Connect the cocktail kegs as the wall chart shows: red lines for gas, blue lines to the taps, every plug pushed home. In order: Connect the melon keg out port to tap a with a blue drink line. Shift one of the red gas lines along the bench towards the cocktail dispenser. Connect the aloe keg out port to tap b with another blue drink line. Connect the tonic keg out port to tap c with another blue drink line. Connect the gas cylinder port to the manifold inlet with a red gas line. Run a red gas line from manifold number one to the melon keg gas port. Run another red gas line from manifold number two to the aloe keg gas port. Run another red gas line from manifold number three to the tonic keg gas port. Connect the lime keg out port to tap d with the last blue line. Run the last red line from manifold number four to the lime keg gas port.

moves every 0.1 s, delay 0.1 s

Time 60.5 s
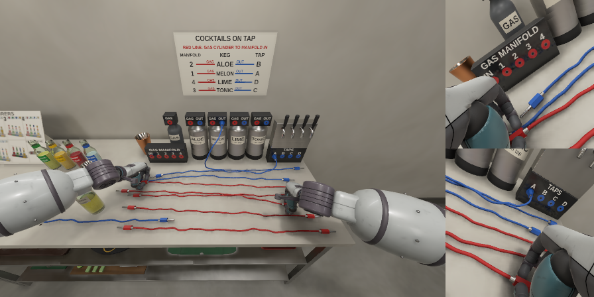C538 R567650342499600499530501595001t524541633i527570636m509555579e656579255 L397649374501599511495511401004t524462633i527430635m509445593e332569250 E500538

Lt500494499i500503499
Lt501486495i502509494m500500497
Lt502479491i503516490m500501496
Lt503478490i504518489
Lm500500496
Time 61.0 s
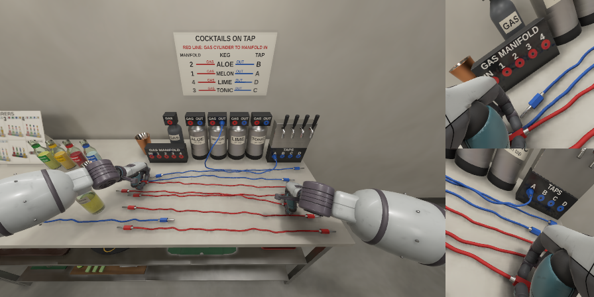C538 R567650342499600499530501595001t524541633i527570636m509555579e656579255 L397649374501599511495511401002t524460633i528431636m509446590e331569250 E500538

Li503519488m500500496
Lt504479490m500500496
Lm500500496
Rt504519490i504482489
Rt502510495i502491495 Li504520487m500500496
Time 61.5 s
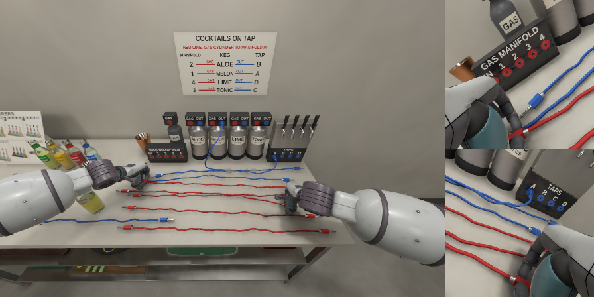C538 R567650342499600499530501595001t524541633i527570636m509555579e656579255 L397649374501599511495511401001t523460634i527431636m509446584e331569250 E500538

Rt499500500i500499500 L500501500
Rt500499500i500501500
Lm500499498
R500497500t500499500i500501500 L500499500
R500489501t500499500i500502500 L500496500
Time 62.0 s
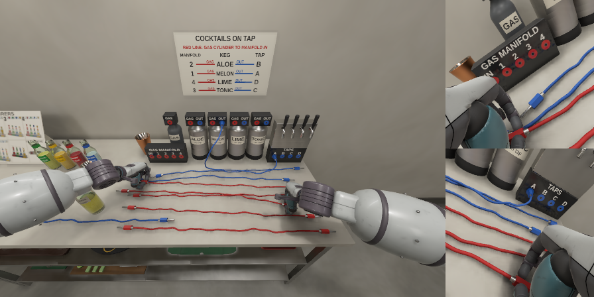C538 R567650342499600499530501595003t524540634i527571636m509555579e656579255 L397649374501599511495511401001t523459634i528431637m509446580e331569250 E500538

R501481503501497500500t500495500i499506500m500500501 L500493501
R503475505501492499500t500492500i499510499m500499506 L500490500
R506476510502485498500t500491500i498511499m500500507 L500490499
R510481516503479497500i499508500m500500507 L500492498
R514488522503475496500t500498500m500500507 L501495498500499500500
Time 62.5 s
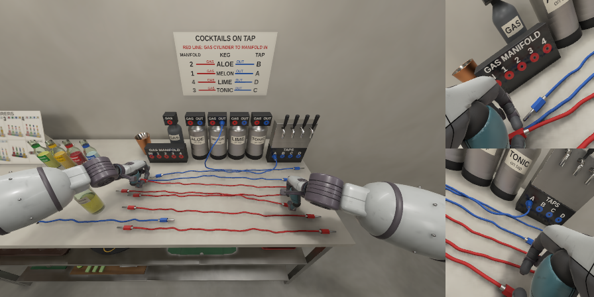C538 R568640344501600501519499598015t524532633i526581635m509555584e659574253 L397645374501599511495511401001t523459634i528431637m509445579e331568249 E500538

R517492527504472496500m500499506 L501497497
R518495530505470496500 L501499497500499500500
R520496532505470496500m500500502 L501500496
R520496532504471496500 L501500496500499500500
R521497531504472497500e502488503 L501500496e499496499
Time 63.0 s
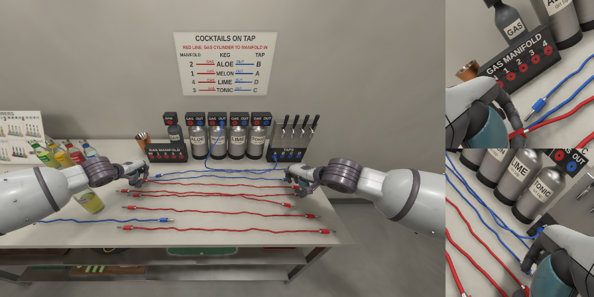C538 R577636358508599510469493595019t524530633i525585635m509554592e662566248 L398644372501599511497511401001t523459634i528431637m509445579e330567248 E500538

R520497530504473497500e500489507 L501500496
R519496529504475497500e498491511 L501499497
R518497528504476497500 L501500496500499500500
R518497528504476497500 L501501496
R518498528504476496500 L501501496
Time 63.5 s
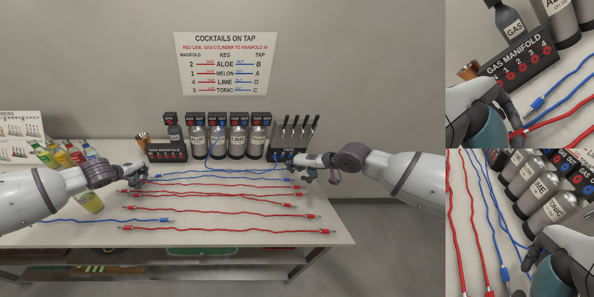C538 R586634374508598520429492570019t524530633i525585635m509554592e662562252 L398644370501599511498511401001t523459634i528431637m509445579e330566247 E500538

R517497529504476496500 L501500497
R518497530504474496500 L501501497499499499500
R518498531503472495500 L501501497
R516500530503473495500 L501502497500499500500
R513502526503475496500 L500504497
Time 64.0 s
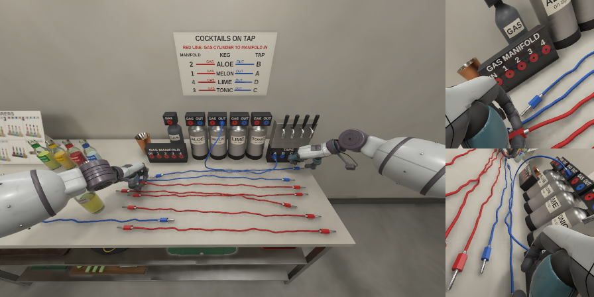C538 R596632391503595531403495525019t524530633i525585635m509554592e654568268 L399644368501599511499511401001t523459634i528431637m509445579e330566247 E500538

R509509518503480496500 L500508498
R506513511502485497500e487506520 L500510499
R503515505501492498500 L501510499
R501512502501497498500 L501508499
R501509499 L500505499
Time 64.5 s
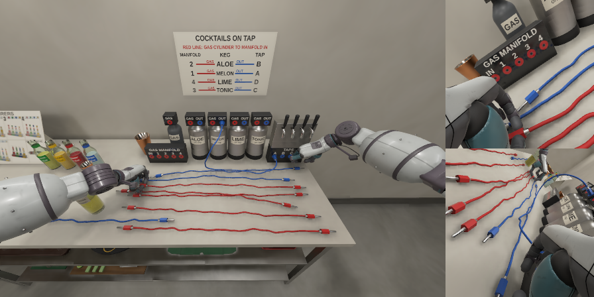C538 R600637399498594535400498498019t524530633i525585635m509554592e648572276 L399648367501599511500511401001t523459634i528431637m509445579e330567246 E500538

L500505499
R500500500
hold
R499502501t500499500i500502500
R498507504
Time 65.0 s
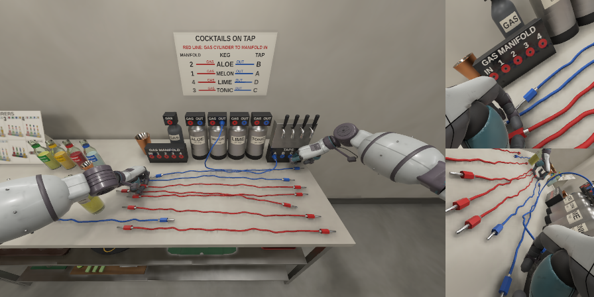C538 R600639399499594535400500497019t524530633i525585635m509554592e648572276 L399649367501599511500511401000t523459634i528430637m509445579e330568247 E500538

R497513507499499500500
R497516509
R498517509
R499515508
R500513506
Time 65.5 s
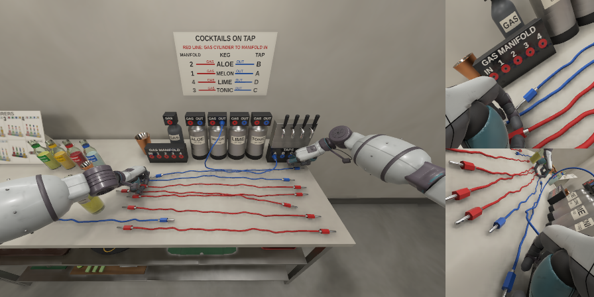C538 R599645402498594534400500496021t524530633i525587635m509554592e644576280 L399649367501599511500511401001t523459634i528430637m509445579e330568247 E500538

R500509505
R499507503
R500503500499500500500
R501501496498500500500
R500500493496500500500
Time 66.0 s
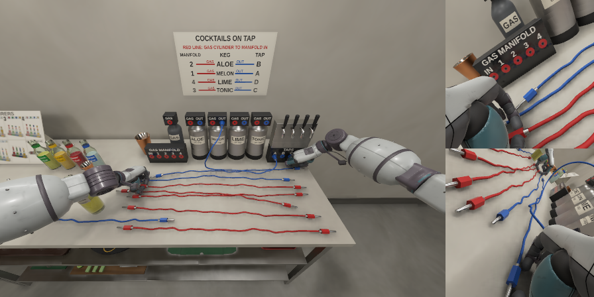C538 R599650404498594534400500496021t524530633i525587635m509554592e642578282 L399649367501599511500511401001t523459634i528430637m509445579e330568247 E500538

R500500492495500499500
R500500491495500500500e502494501
R500500491495500500500
R500500491495500500500
R499499493496500500500
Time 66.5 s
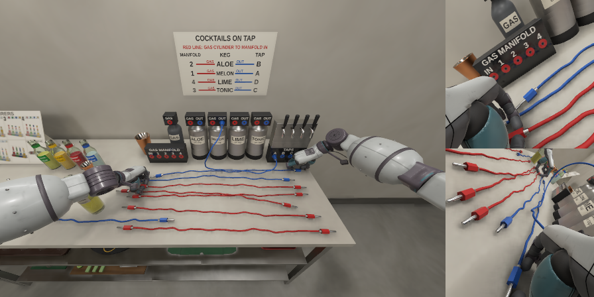C538 R599650399499596526400500496021t524530633i525587635m509554592e643576282 L399649367501599511500511401000t523459634i528430637m509445579e330567247 E500538

R500498497497500500500
R500496500
R500493502
R500488503
R500482502
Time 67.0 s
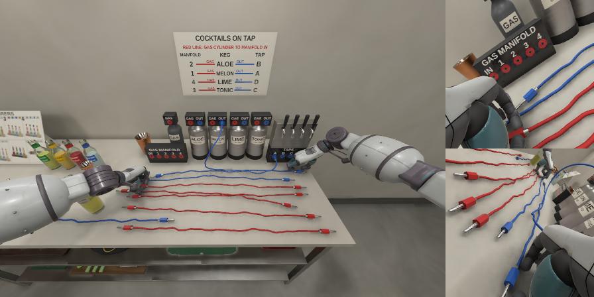C538 R599648397499597522400499496021t524530633i525587635m509554592e643575283 L399649367501599511500511401001t523459634i528430637m509445579e330568247 E500538

R500480501
R500487500
hold
hold
hold
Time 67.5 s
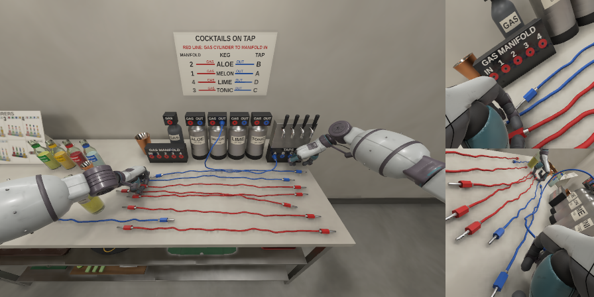C538 R599641398499597522400500496021t524530633i525587635m509554592e644573283 L399649367501599511500511401000t523459634i528430637m509445579e330568247 E500538

Rt500502500i500498500 Lm500499500
Rt500501500i500499500 Lt503487493i502512491m500500504
Rt501506498i501495498m500500499 Lt502499498i500497497m500500507
Rt500501500i500498500m500500501 Lt501507501i498488498m500503511
Ri500499500 Lt500509502i497487499m500501510
Rt501505498i501494498m500500498 Lt500509501i497490500
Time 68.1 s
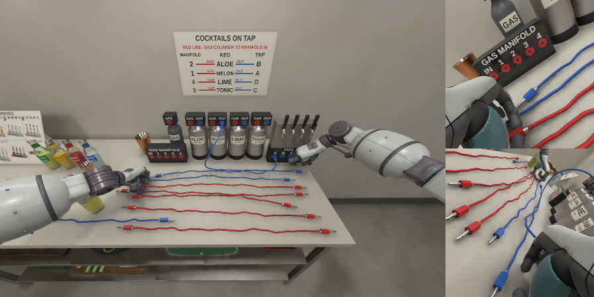C538 R599641398499597522400500496015t524533633i526583634m509554592e644573282 L399649367501599511500511401003t524459633i528426635m509446586e330568247 E500538

Rt500499500i500499500m500500499 L500500500500499500500t500506499i498497500
Rt500501500i500499500 Lt500504499
Rt499499501i499502501m500500502 L500500500
Rt500500501i500501501m500500501 Lt501501500i500501500
R500498500 L500498499
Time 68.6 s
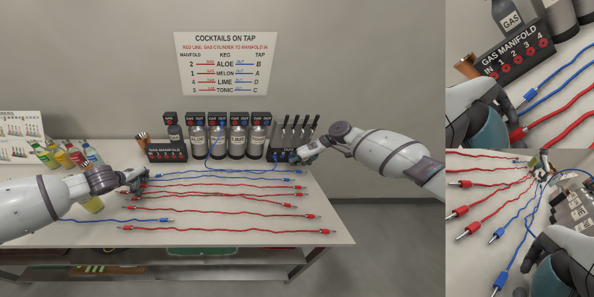C538 R599641398499597522400500496014t524534633i526582634m509554592e644573282 L399649367501599511500511401017t524469633i526417635m509446592e330568247 E500538

R500492498 L500491497
R500484496 L500483495t500499500
R500476493500501500500 L500473492t500498500
R500471491500503501500e511485490 L500468490
R498468490499508501500 L499464491499500501500t500498500
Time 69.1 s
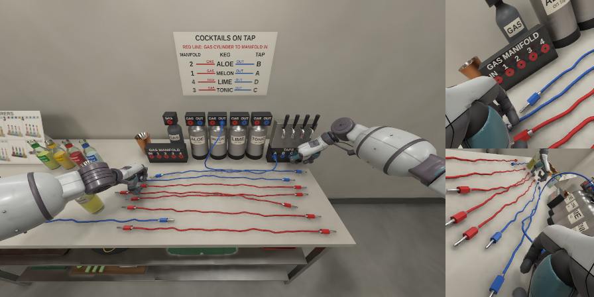C538 R599634396499597522400500497014t524534634i526583635m509554593e647569279 L399641365501599511500511401015t525468633i526418635m509446593e328563243 E500538

R497471489498514502500 L497465493
R493480489497520502500 L496475498498499501500
R491490490497525503500 L494485504497498502500
R489498491497528503500 L493494508497498502500
R489503491497529503500 L492499510498499502500t499500500
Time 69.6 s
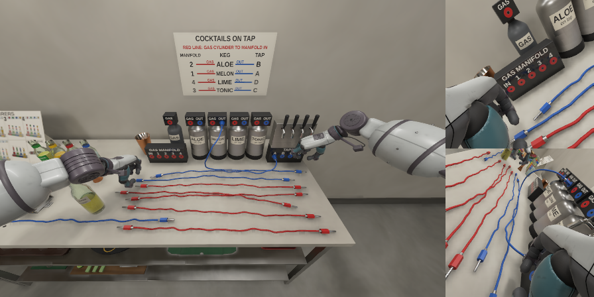C538 R596623391502598519403497525014t524534634i526583635m509554593e653564271 L397628363498600509502509400014t525466633i526418635m509446593e327559242 E500538

R488504490498529503500e511490481 L490501511498499502500
R487505489498529503500e509490484 L490501512498498502500
R487506490498530503500 L491502512498498503500
R487508490497530504500 L491503512497498503500
R488508490497529503500 L491504512497498502500
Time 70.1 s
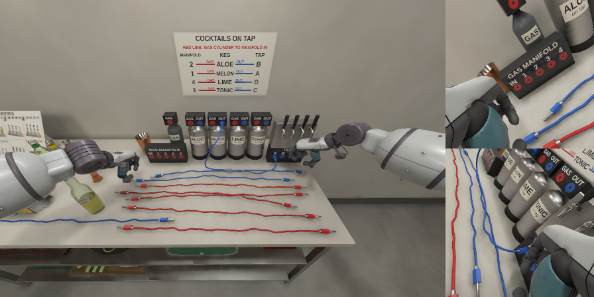C538 R590625385505599511430496571014t524534634i526583635m509554593e658560262 L392628369495600505504505400014t524466633i526418635m509446593e329561247 E500538

R487507490497529503500 L491503512498498502500e503501510
R487507491497530503500 L491503511498498503500
R489507491497529502500 L491503510
R491509493498527502500 L493506509498499502500
R492511494498524502500 L494508508498499502500
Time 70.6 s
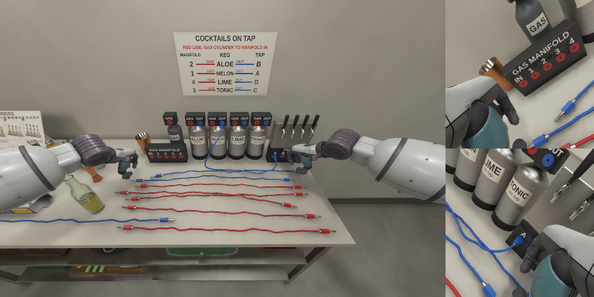C538 R584629380502600502476498597014t524534634i526583635m509554593e658562261 L387630374491600500507501400014t524466633i526418635m509446593e331563252 E500538

R495514496498519501500 L497512506499499502500
R497517498498513500500e495506509 L498516503
R499517499499507500500 L499517501500499501500
R500513500499503500500 L499513500
R500508499 L500507499500500500500
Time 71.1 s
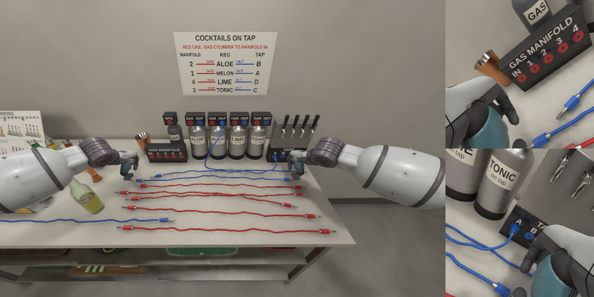C538 R581636378499600499506501600014t524534634i526583635m509554593e656566264 L385636377488599498509499400014t524466633i526418635m509446593e332566255 E500538

L500502499
hold
hold
R496506501501500500500 L505506500500502500500
R493512501501501500500 L509512499500505500500
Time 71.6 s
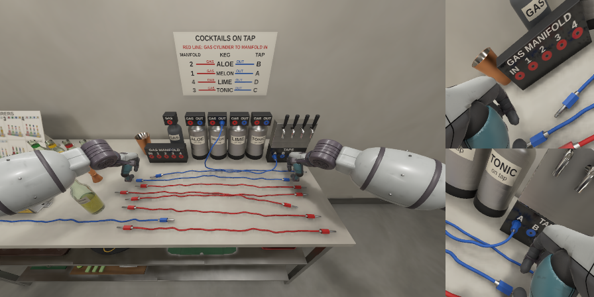C538 R581638378499600499507501600014t524534634i526583635m509554593e656567265 L385638377488599498509499400014t524466633i526418635m509446593e332566255 E500538

R492518500 L509517499500505500500
R495518501 L506517500500503500500
R497518500 L504517499500502500500
R499515500 L502515499
R500512500 L500511500
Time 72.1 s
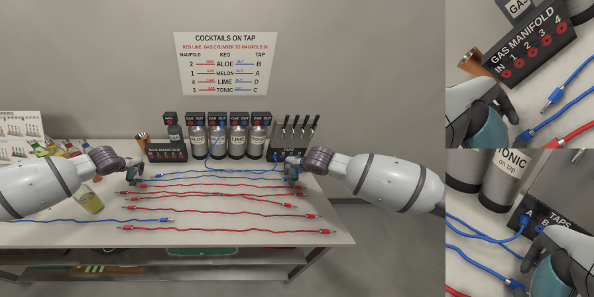C538 R578646378499600499508501600014t524534634i526583635m509554593e654571267 L389646376488599498503499400014t524466633i526418635m509446593e334569256 E500538

R500508500 L500507500
R500504500 L500504500
hold
R500500500
hold
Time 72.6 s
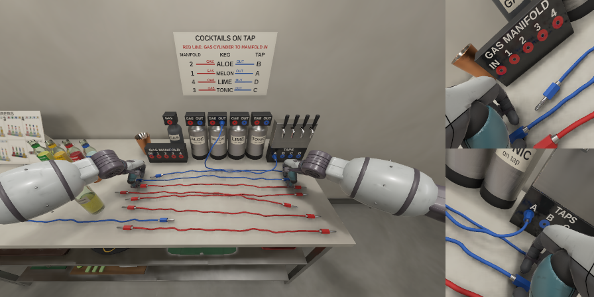C538 R578650378499600499508501600014t524534634i526583635m509554593e653572267 L389649376488599499502499400014t524466633i526418635m509446593e334571256 E500538

Rt500501500i500498500 Lt500499500i500501500
Rt500505500i500495500 Lt500496500i500504500
hold
Ri501495500 Lt500496500i500504500
Ri501495500 Li500504500
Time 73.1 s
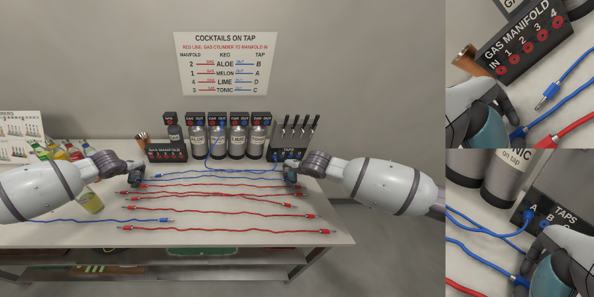C538 R578650378499600499508501600008t524538634i526578635m509554593e653572267 L389649376488599499502499400009t524463633i526421635m509446593e334571256 E500538

Rt500501500i501495500 Li500504500
Rt500502500i501495500 Lt500498500i500504500
Rt499504500i500495500 Lt500497500i500504500
Rt500504500i500498500 Lt500497500i500505500
Rt500503498i500497498m500500499 Lt500496500i500505500
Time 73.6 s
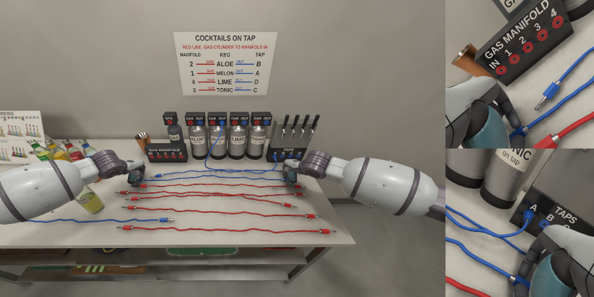C538 R578650378499600499508501600003t524540634i527572636m509554593e653572267 L389649376488599499502499400003t524460633i527427635m509446593e334571256 E500538

Rm500500498 Lt501495498i501505498m500500499
Rt501504498i501495498m500500497 Lt502488493i502511493m500500496
Lt503481490i504516489
Rt501505498i501495498m500500498 Lm500500496
Rt501506498i501494498m500500498 Lt503480490i504518489m500500496
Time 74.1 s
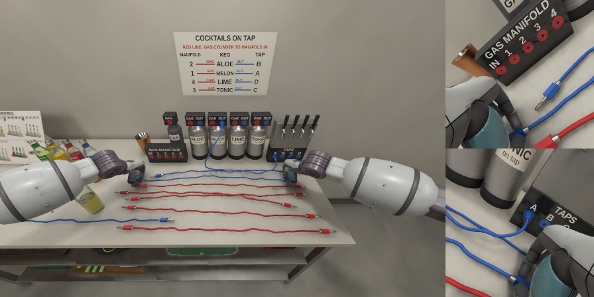C538 R578650378499600499508501600002t524541633i527571636m509554590e653572267 L389649376488599499502499400001t524458633i527429635m509446589e334571256 E500538

Li504518490m500500496
Rt501507497i501493496m500500498 Lm500500496
L500499500
R499498500t501508497i502492496m500500498 L503490499i504518489m500500496e499493501
R498495500 L507478499
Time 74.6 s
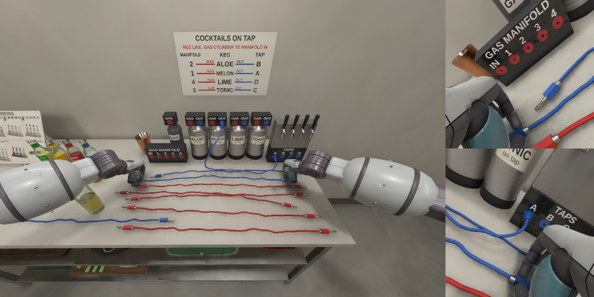C538 R578650378499600499508501600001t524541633i527571636m509554587e653572267 L389649376488599499502499400001t524458633i527429636m509446583e334571256 E500538

R497492500t501509496i502491495 L511465500500501500500
R497491500501499500500 L513459498t503481490m500499498
R496488501502497500500t501510496i501490495m500500499 L516450496499503500500
R496486501502494501500 L519445493499506499500
R497486501504489502500t501511495i501489494m500500498 L524445494499511499500
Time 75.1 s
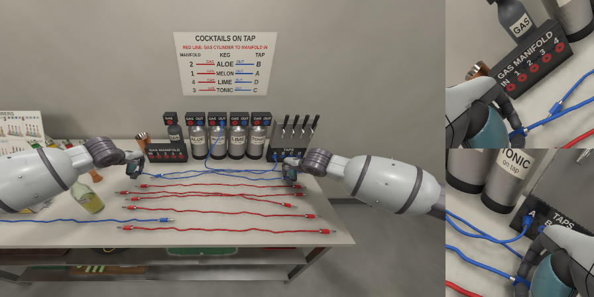C538 R577646378499600501506499600001t524541633i528570636m509554586e653571267 L395631375488599499500499400001t524458633i527429636m509445579e333566256 E500538

R498487502507484503500 L528450495499517499500e499485505
R500491503509478504500t502512495i502488493e511487483 L534459501498523498500
R502495504510474505500 L537466507498526498500
R504497505510475505500t502513494i503487492m500500499 L537475511498525497500
R504499505509478505500e506488491 L534480512498523497500
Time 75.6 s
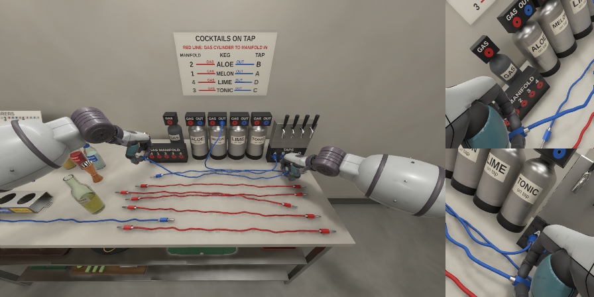C538 R576640380493599512474487596001t524541634i527570636m509554584e658566261 L410607374489599501468498405001t524458633i527429636m509445579e334560261 E500538

R503498505508480505500t502514493i503486491m500501498e504487497 L531483512498521498500
R503498505507483505500e502490500 L527486510499518498500
R504499504506486504500 L525489509499515498500
R504498504506487503500t502515493i501485491m500500499 L524489508499514498500
R503499504505487503500t502516492i501484490e498514498 L523490508499514499500
